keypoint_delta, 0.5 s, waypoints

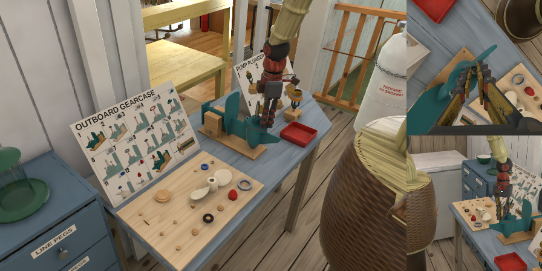R 229 602 897, 0 100 0, 9 0 -100, 11. Base. Camera 764, 0 60 80, 100 0 0

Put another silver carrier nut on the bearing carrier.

R501492499498500515501500485 B501500500
